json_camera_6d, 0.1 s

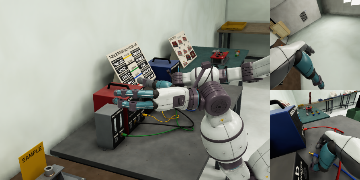R 272 28 2259, -40 57 72, 81 -16 57, 22, tips 24 28 133, 25 86 135, 9 54 92. L -11 -5 941, -89 -22 40, 45 -32 83, 119, tips 21 14 152, 30 -130 154, 6 -130 154. Base. Camera 881, -4 -93 -36
{"right": {"position": [0.272, 0.028, 2.259], "rotation": [-0.433, -0.809, 0.397, 0.810, -0.155, 0.566], "gripper": 0.022, "thumb": [0.024, 0.028, 0.133], "index": [0.025, 0.086, 0.135], "middle": [0.009, 0.054, 0.092]}, "left": {"position": [-0.011, -0.005, 0.941], "rotation": [0.051, -0.922, -0.384, 0.453, -0.322, 0.831], "gripper": 0.119, "thumb": [0.021, 0.014, 0.152], "index": [0.030, -0.130, 0.154], "middle": [0.006, -0.130, 0.154]}, "base": [0.000, 0.000, 0.000]}

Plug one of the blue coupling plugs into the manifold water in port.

{"right": {"position": [0.270, 0.027, 2.263], "rotation": [-0.403, -0.826, 0.395, 0.849, -0.176, 0.498], "gripper": 0.016, "thumb": [0.024, 0.031, 0.133], "index": [0.026, 0.082, 0.135], "middle": [0.009, 0.054, 0.092]}, "left": {"position": [-0.010, -0.005, 0.941], "rotation": [0.051, -0.922, -0.384, 0.454, -0.322, 0.831], "gripper": 0.119, "thumb": [0.021, 0.013, 0.152], "index": [0.030, -0.130, 0.154], "middle": [0.006, -0.130, 0.154]}, "base": [0.000, 0.000, 0.000]}
